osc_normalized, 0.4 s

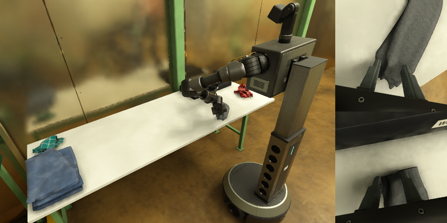R 656 -21 29, 42 -13 -90, -2 -99 13, 36. L 364 125 29, 20 -43 -88, -57 -78 25, 38. Base. Camera -567 1183 964, 72 -43 -54, -55 -83 -7

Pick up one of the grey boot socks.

[-0.046, 0.009, 0.159, 0.127, 0.002, 0.001, 0.16, 0.025, 0.064, 0.156, 0.078, -0.064, 0.001, 0.11, 0.000, 0.000, 0.000]
